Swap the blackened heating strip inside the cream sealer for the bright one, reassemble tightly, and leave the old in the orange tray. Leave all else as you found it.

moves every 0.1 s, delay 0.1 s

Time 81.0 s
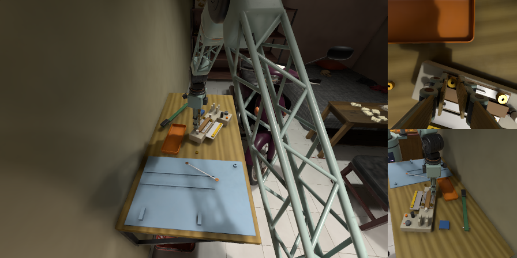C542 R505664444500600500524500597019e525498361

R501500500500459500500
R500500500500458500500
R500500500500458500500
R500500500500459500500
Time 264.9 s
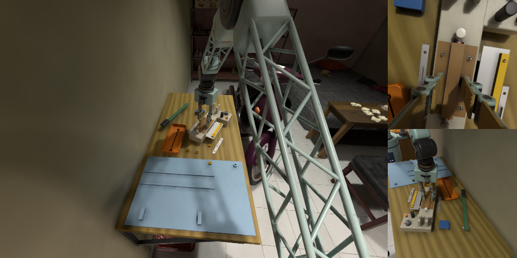C542 R518665453500600500588500453038e533501366

R491491504500469500500
R486492506500466500500
R482495509500464500500
R479498509500463500500
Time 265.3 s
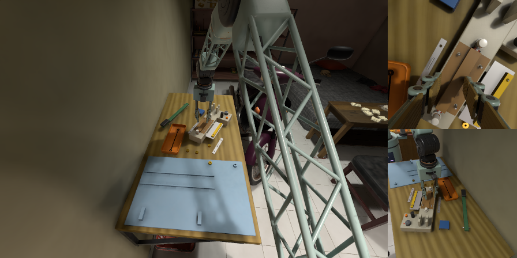C542 R514660455500600500600500494046e531500365

R478501510500462500500
R480506509500463500500
R484511508500464500500
R488512505501465501500
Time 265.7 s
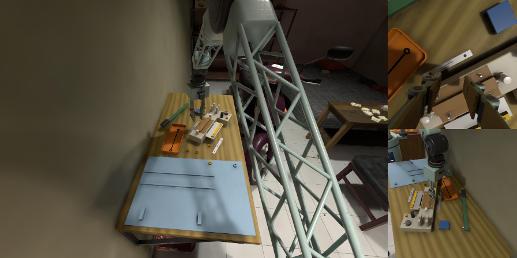C542 R506661458500600499588500548046e526505367

R492514503501467501500
R495516502501471501500
R498515501500482500500
R500512500500493500500
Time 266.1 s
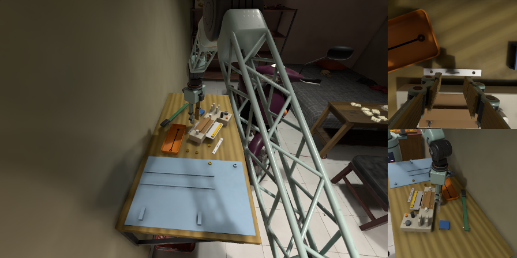C542 R502667460500600500555500584046e523509370

R500507500
hold
hold
R500507500
